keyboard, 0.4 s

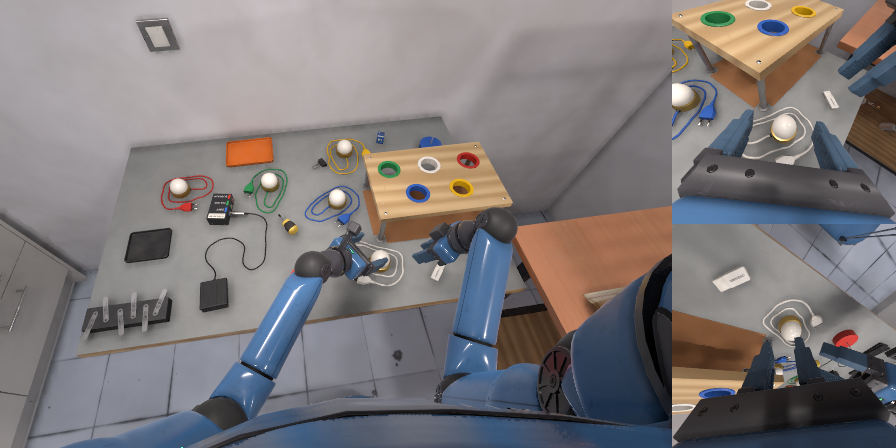R 219 732 398, -39 89 23, -64 -9 -76, 30. L 89 755 419, 62 58 53, 62 5 -78, 82. Base. Head -11 56. Camera 1731, 0 83 55, 100 0 0

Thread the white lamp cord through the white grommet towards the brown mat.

R> a6 f13 s1 i4 q20 l1 L> d6 f19 s4 k1 q2 l3
